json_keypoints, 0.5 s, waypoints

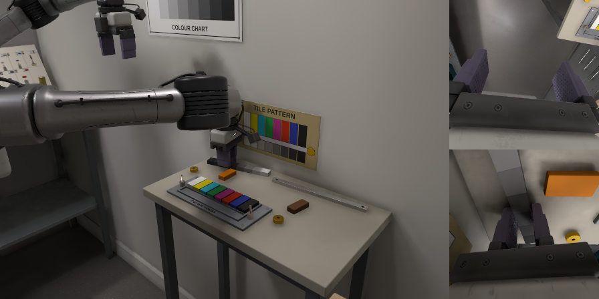R 606 -266 21, 0 0 -100, -98 -21 0, 25. L 449 -11 331, 0 0 -100, 0 -100 0, 94. Base. Camera -92 -922 464, 67 63 -39, 68 -73 -3
{"right": {"points": [606.1, -266.3, 141.0, 627.6, -261.4, 21.0, 584.0, -270.8, 21.1]}, "left": {"points": [448.8, -11.4, 451.2, 448.8, -68.4, 331.2, 448.8, 45.6, 331.2]}, "base": [0.0, 0.0, 0.000]}

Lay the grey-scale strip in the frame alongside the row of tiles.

{"right": {"points": [605.4, -266.5, 156.5, 620.0, -263.3, 36.4, 590.0, -269.4, 36.5]}, "left": {"points": [448.6, -11.5, 451.1, 448.6, -68.5, 331.1, 448.6, 45.5, 331.1]}}
